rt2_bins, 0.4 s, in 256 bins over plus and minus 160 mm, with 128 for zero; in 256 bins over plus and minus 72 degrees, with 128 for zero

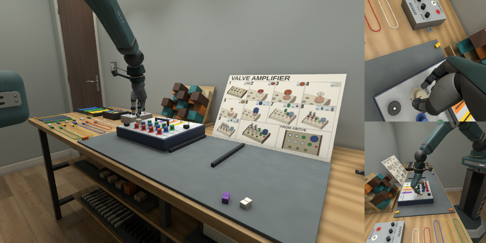R 660 -8 106, -43 2 -90, 90 -4 -43, 14, tips 16 26 124, 15 67 126, 6 43 74. Base. Camera -104 -406 266, 94 23 -23, 24 -97 -1

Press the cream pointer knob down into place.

0 128 125 126 127 111 127 242 127 131 128 128 123 128 128 128 128 128 128 128
